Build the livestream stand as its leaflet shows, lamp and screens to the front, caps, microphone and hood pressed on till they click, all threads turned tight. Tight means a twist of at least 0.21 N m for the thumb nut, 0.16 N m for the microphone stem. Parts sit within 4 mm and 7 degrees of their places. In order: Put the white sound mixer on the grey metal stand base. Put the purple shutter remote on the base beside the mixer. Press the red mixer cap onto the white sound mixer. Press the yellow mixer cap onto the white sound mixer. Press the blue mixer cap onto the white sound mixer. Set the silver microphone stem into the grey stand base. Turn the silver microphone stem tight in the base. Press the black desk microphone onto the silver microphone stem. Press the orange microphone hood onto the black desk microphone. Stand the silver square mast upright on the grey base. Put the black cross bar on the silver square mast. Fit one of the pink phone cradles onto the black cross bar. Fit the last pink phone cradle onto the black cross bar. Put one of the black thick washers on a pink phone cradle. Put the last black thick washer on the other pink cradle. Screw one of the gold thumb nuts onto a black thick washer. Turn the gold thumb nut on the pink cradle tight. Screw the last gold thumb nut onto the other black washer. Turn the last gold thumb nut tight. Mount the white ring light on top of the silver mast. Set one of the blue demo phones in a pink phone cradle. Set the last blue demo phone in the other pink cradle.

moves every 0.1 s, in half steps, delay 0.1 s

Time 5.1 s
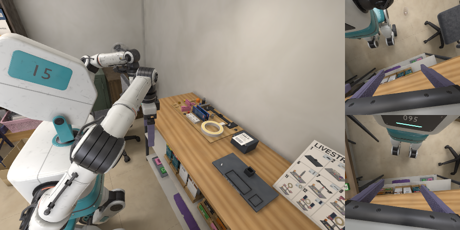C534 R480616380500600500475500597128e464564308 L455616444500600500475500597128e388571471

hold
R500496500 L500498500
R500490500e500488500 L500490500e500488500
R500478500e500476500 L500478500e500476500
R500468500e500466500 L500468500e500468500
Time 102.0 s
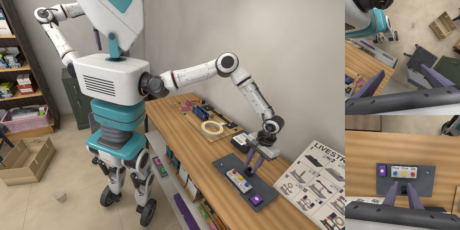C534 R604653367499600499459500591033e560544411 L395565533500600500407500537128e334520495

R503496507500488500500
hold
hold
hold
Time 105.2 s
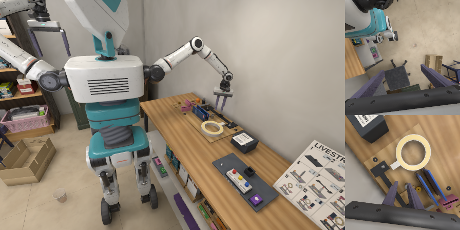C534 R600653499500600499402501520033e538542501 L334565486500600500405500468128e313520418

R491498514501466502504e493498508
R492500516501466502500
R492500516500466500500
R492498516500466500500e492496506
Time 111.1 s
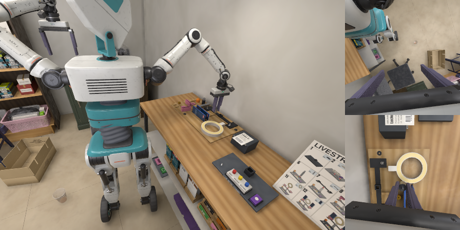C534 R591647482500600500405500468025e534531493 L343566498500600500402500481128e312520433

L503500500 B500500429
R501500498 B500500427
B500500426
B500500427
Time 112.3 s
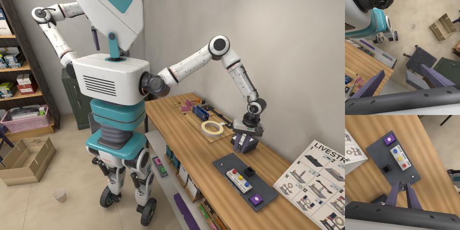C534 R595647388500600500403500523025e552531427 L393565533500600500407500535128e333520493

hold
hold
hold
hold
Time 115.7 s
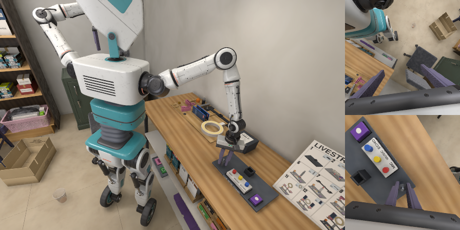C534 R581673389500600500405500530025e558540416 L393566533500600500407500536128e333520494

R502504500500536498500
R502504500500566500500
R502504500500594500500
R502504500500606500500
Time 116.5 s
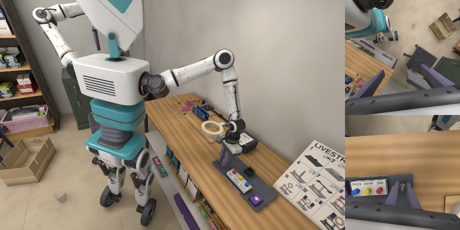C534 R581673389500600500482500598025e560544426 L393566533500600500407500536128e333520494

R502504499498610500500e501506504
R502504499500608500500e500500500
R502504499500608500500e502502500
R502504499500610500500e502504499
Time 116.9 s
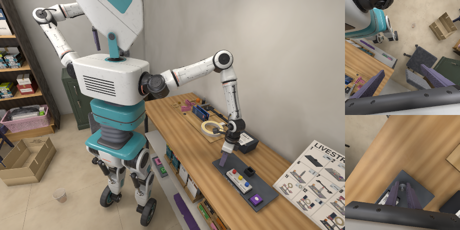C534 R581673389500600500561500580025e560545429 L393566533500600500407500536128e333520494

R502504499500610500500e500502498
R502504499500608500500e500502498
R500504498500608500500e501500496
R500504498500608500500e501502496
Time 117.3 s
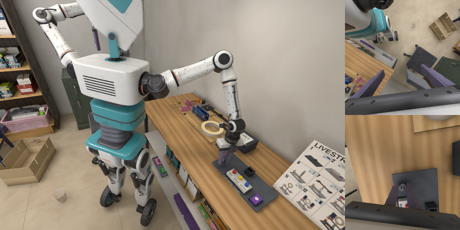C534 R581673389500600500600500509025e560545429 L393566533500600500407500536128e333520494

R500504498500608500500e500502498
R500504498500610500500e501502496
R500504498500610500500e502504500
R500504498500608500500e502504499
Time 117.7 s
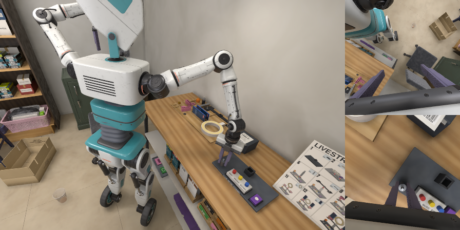C534 R581673389500600500574500433025e560545429 L393566533500600500407500536128e333520494

R500504498500608500500e501500494
R499504498500610500500e500502498
R498504500500610500500e501502496
R500502500500608500500
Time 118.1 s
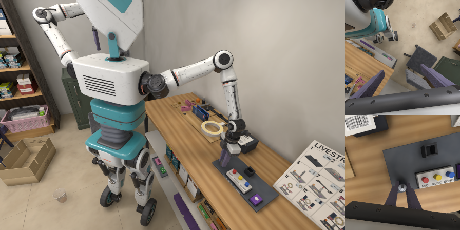C534 R581673389500600500501500400025e560546429 L393566533500600500407500536128e333520494

R500502500500604500500
R500504500500578500500
R500504500500548500500
R500504500500524500500
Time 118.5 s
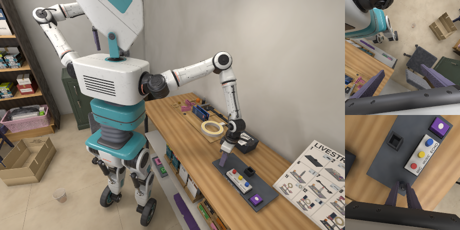C534 R581673389500600500434500425025e560548432 L393566533500600500407500536128e333520494

hold
hold
R500500500
hold
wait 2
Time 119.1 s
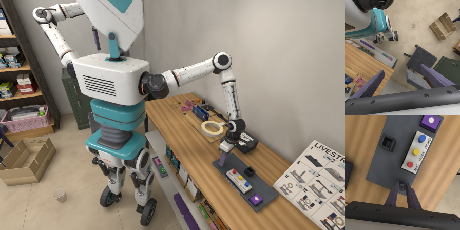C534 R581673389500600500427500432025e560548433 L393565533500600500407500536128e333520494

R500500500500500500510
R500500500500500500509
hold
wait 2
R500502500500488500500e501496488
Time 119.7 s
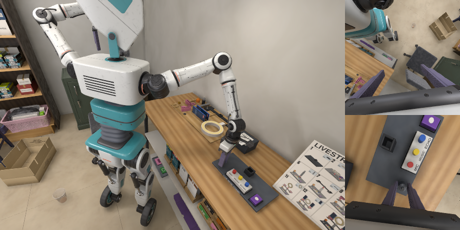C534 R581673389500600500427500432034e560548433 L393565533500600500407500536128e333520494

R500504500500470500500e498484473
R500502500500440500500
R500500500500412500500
R500500500500398500500e497480464
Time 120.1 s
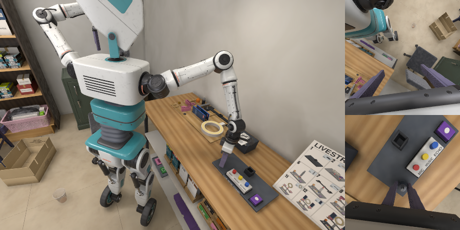C534 R581674389500600500454500411034e560546429 L393565533500600500407500536128e333520494

R500500500500394500500
R500500500500392500500
R500500500500392500500
R500500500500394500500
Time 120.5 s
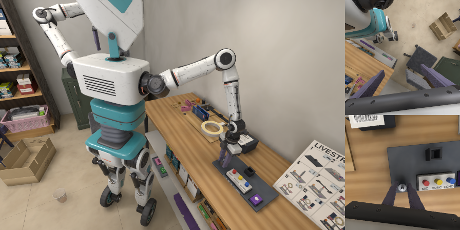C534 R581674389500600500534500406034e559542421 L393565533500600500407500536128e333520494

R500500500500394502500
R498500500500394502500
R500500500500394500500
R500502500502394500500e497496481
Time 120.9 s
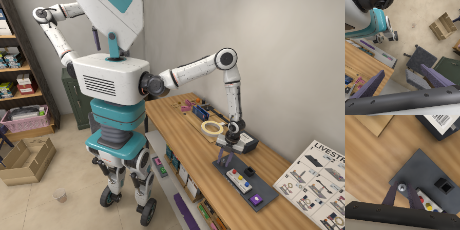C534 R581674389500600499592500461034e558539415 L393565533500600500407500536128e333520494

R500500500502394500500e500502498
R500500500500392500500e499500504
R500500500500392500500e500500502
R500500500500394500500e500498498
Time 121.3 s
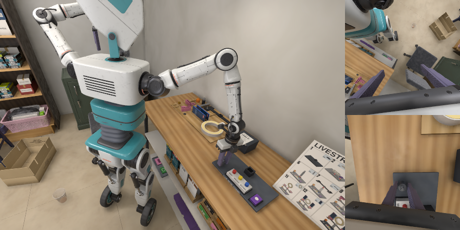C534 R581674389500600500591500542034e557539412 L393566533500600500407500536128e333520494

R500500500500394500500e500498500
R500500500500392500500e500500502
R500500500500392500500e500500502
R500500500500394500500e500500500
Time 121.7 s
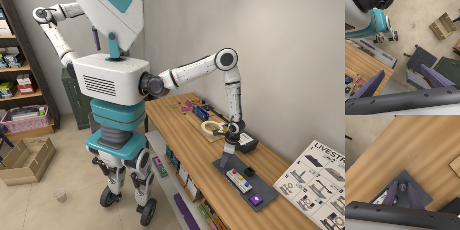C534 R581674389500600500531500595034e557539412 L393566533500600500407500536128e333520494

R500500500500394500500e499498496
R500500500500392500500e499498496
R500500500500392500500e500500502
R500500500500394500500e500500500
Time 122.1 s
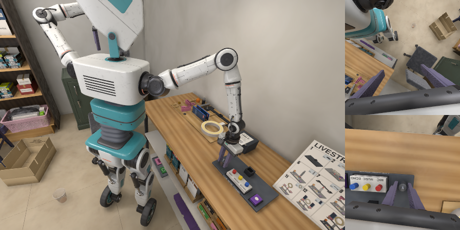C534 R581674389500600500451500587034e557538411 L393565533500600500407500536128e333520494

R500500500500396500500e500500500
R500500500500418500500
R500500500500446500500e500500502
R500500500500472500500
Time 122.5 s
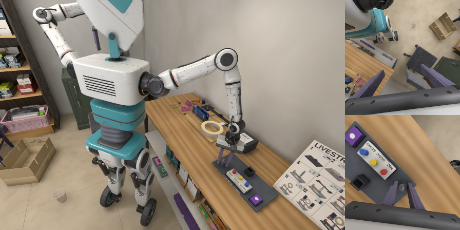C534 R581674389500600500407500537034e557538411 L393565533500600500407500536128e333520494

hold
hold
R500500500500502500487
hold
R500500500500500500500
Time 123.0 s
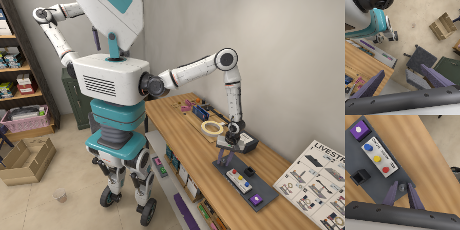C534 R581674389500600500404500530034e557539412 L393565533500600500407500536128e333520494

hold
hold
hold
hold
R500500500500512500500
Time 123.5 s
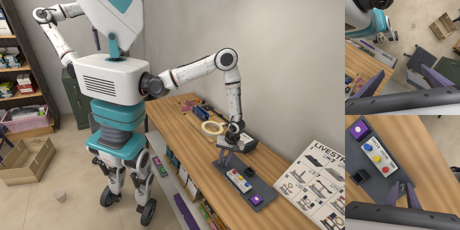C534 R581674389500600500404500529025e557539412 L393565533500600500407500536128e333520494

R500500500500530500500
R500500500500560500500
R500500500500590500500
R500500500498602500500
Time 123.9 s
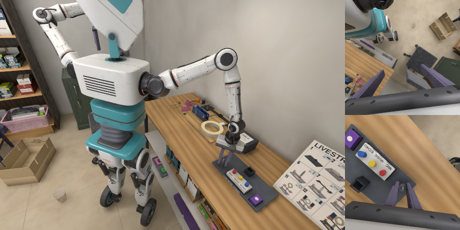C534 R581674389500600500415500553025e558539414 L393565533500600500407500536128e333520494

R500500500498606500500
R500500500500606500500
R500500500500606500500
R500500500500608500500
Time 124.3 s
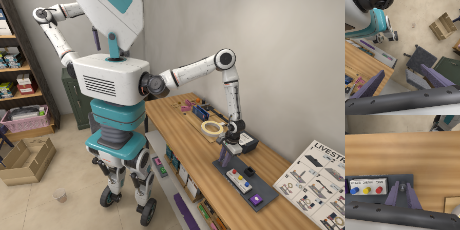C534 R581674389500600500479500598025e559542422 L393565533500600500407500536128e333520494

R500500500500608500500
R500500500500606500500e503510519
R500500500500606500500e502506509
R500500500500606500500e500502502
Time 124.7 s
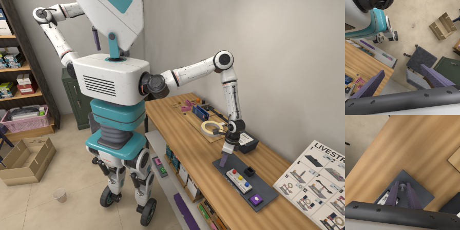C534 R581674389500600500558500581025e560546428 L393565533500600500407500536128e333520494

R500500500500606500500e499498496
R500500500500608500500e500498498
R500500500500608500500e501502502
R500500500500608500500e500500500
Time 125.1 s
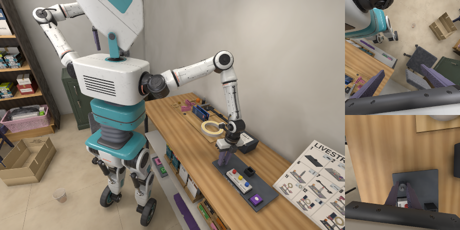C534 R581674389500600500599500513025e560546428 L393565533500600500407500536128e333520494

R502500500500608500500e499498498
R502500500500606500500e500500500
R502500500500606500500e500500500
R502500500500608500500e500500500
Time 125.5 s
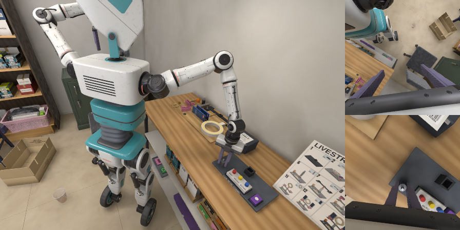C534 R581674389500600500577500436025e560546428 L393565533500600500407500536128e333520494

R502500500500608500500e500500500
R502500500500606500500e500500498
R502500500500606500500e500500500
R502500500500608500500e500500502
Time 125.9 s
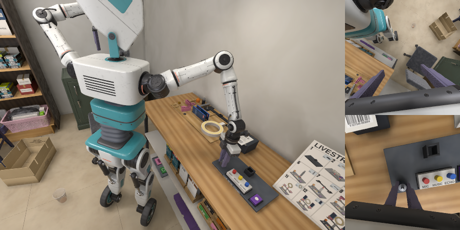C534 R581674389500600500505500400025e560546428 L393565533500600500407500536128e333520494

R502500500500606500500
R502500500500582500500
R502500500500552500500
R502500500500528500500
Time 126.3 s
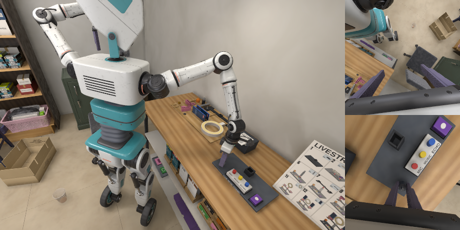C534 R581674389500600500436500423025e560547431 L393565533500600500407500536128e333520494

hold
hold
R502500500500500500510
R502500500500500500509
hold
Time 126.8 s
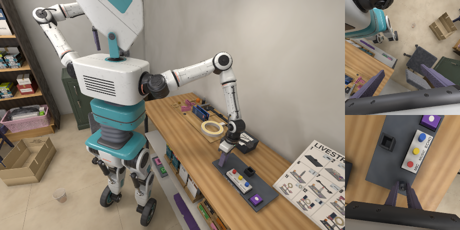C534 R581674389500600500426500433025e561548432 L393565533500600500407500536128e333520494

hold
hold
hold
R499500498500498500500
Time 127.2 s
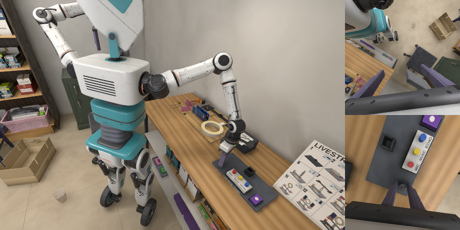C534 R581674389500600500426500432034e561548432 L393565533500600500407500536128e333520494

R499500498500486500500
R500500500500470500500
R500500500500442500500
R498500500500412500500
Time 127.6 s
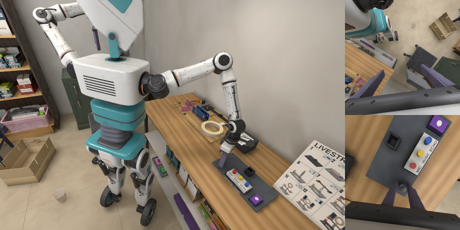C534 R581674389500600500439500421034e561548431 L393565533500600500407500536128e333520494

R500500500500396500500e496478466
R500500500500392500500
R500500500500392500500
R498500500500394500500
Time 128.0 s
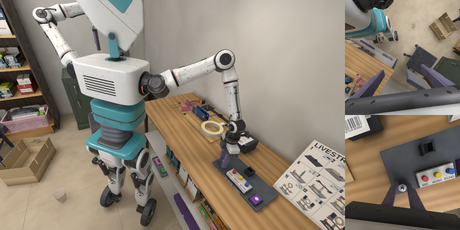C534 R581674389500600500514500401034e560543424 L393565533500600500407500536128e333520494

R500500500500394500500
R500500500500394500500e493486461
R500500500500394500500
R500500500500394500500
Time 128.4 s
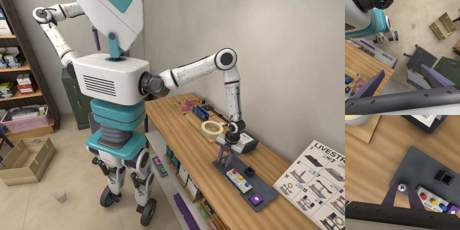C534 R581674389500600500582500443034e558540416 L393565533500600500407500536128e333520494

R500500500500394502500e497496481
R500500502500394502500e499498498
R500500500500392500500e501502504
R500500500502392500500e500500502
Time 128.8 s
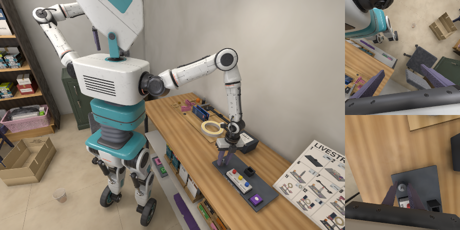C534 R581674389500600500598500522034e557539412 L393566533500600500407500536128e333520494

R500500500500394500500e500500498
R500500500500394500500e500500498
R500500500500392500500e500500500
R500500500500392500500e500500502
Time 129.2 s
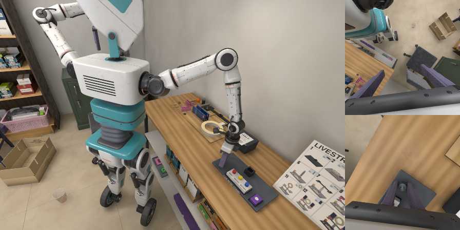C534 R581674389500600500550500586034e557539412 L393565533500600500407500536128e333520494

R500500500500394500500e500500500
R500500500500394500500e500500498
R500500500500392500500e500500500
R500500500500392500500e500500502
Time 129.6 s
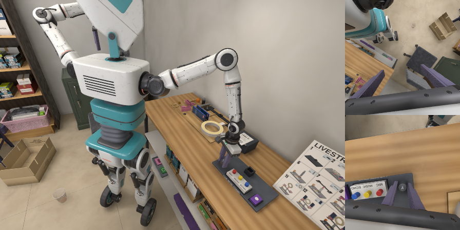C534 R581674389500600500470500596034e557539412 L393565533500600500407500536128e333520494

R500500500500394500500e500500502
R500500500500396500500e499498496
R500500500500418500500e500498500
R500500500500446500500
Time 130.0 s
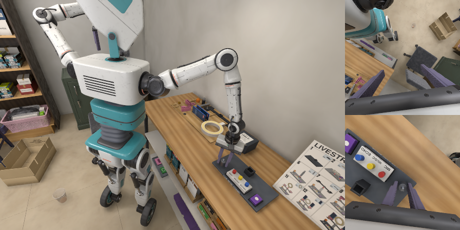C534 R581674389500600500411500546034e557539411 L393565533500600500407500536128e333520494

R500500500500472500500e501500504
hold
hold
R500500500500500500486
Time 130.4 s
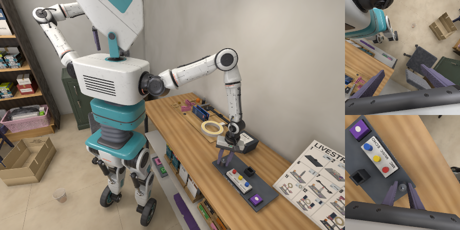C534 R581674389500600500404500529034e558539412 L393565533500600500407500536128e332520494

hold
hold
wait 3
R500500500500502500500
R500500500500514500500
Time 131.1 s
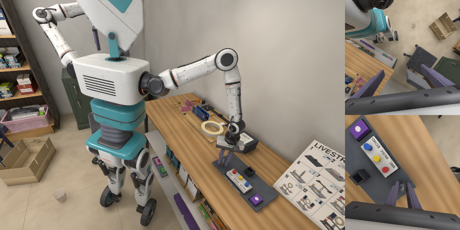C534 R581674389500600500404500529025e558539412 L393565533500600500407500536128e332520494

R500500500500530500500
R500500500498558500500
R500500500498588500500
R500500500500604500500
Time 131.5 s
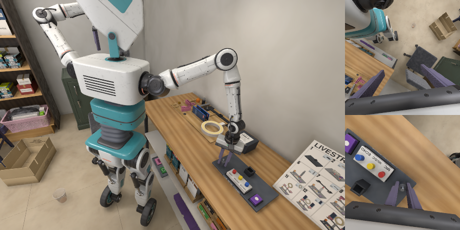C534 R581674389500600500420500560025e558540414 L393565533500600500407500536128e332520494

R500500500500608500500
R500500500500606500500
R500500500500606500500
R500500500500606500500
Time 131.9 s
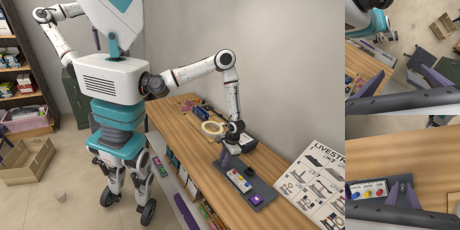C534 R581674389500600500490500599025e560543422 L393565533500600500407500536128e332520494

R500500500500606500500
R500500500500606500500e501510519
R500500500500608500500e500504508
R500500500500608500500e500502502
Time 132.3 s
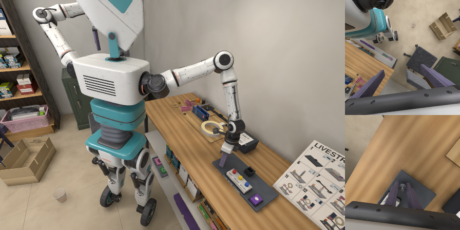C534 R581674389500600500566500575025e560546428 L393565533500600500407500536128e332520494

R500500500500606500500e499498496
R500500500500606500500e500498498
R500500500500608500500e500500500
R500500500500608500500e500500500
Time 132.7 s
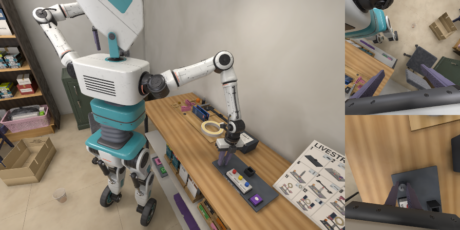C534 R581674389500600500600500503025e560546428 L393565533500600500407500536128e333520494

R500500500500608500500e500500500
R500500500500608500500e500500500
R502500500500606500500e500500500
R502498500500606500500e500500498
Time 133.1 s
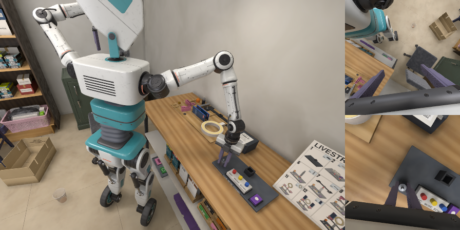C534 R581674389500600500569500428025e560546428 L393565533500600500407500536128e333520494

R502498500500608500500e500500500
R502498500500608500500e500500500
R502498500500608500500e500504506
R502498500500608500500e500502502
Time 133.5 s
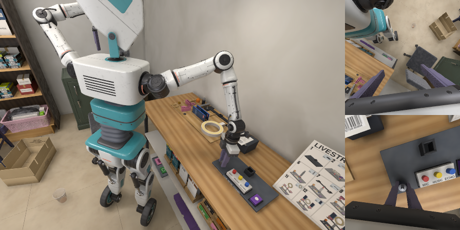C534 R581674389500600500494500400025e560546428 L393565533500600500407500536128e333520494

R502498500500604500500
R502498500500582500500
R502500500500554500500
R502500500500528500500
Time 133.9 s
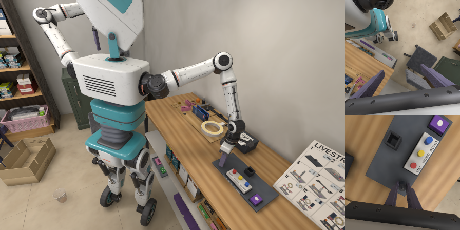C534 R581674389500600500432500427025e561548431 L393565533500600500407500536128e333520494

hold
hold
R502500500500498500510
R502500500500498500508
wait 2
